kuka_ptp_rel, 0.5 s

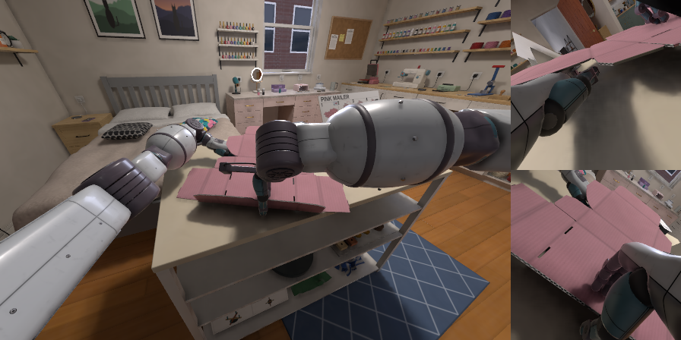R joints 139 37 -97 126 58 -85 92, 679 -14 831, 1 0 -100, 100 -1 1, 54, tips 22 18 153, 29 91 154, 6 93 155. L joints 117 15 -57 23 115 -91 -90, 981 117 760, -3 -34 -94, 9 93 -34, 35, tips 72 -128 92, 38 -177 120, 6 -189 126. Torso joints 218. Base. Head 1 32. Camera 287 2 1184, 85 2 -53, 2 -100 0

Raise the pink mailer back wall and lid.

R: PTP_REL {A1 -1.54, A2 -0.23, A3 -1.66, A4 -0.55, A5 -1.98, A6 1.30, A7 0.63}
R: GRIP(46.7)
R: SET_thumb({thumb_x -0.1, thumb_y 8.1, thumb_z -1.0})
R: SET_index({index_x -0.3, index_y -5.0, index_z -0.2})
R: SET_middle({middle_x -0.1, middle_y -2.6, middle_z -0.8})
L: PTP_REL {A1 -0.22, A2 1.89, A3 0.55, A4 4.62, A5 0.00, A6 0.24, A7 3.20}
L: GRIP(35.1)
SET_torso({t1 0.9})
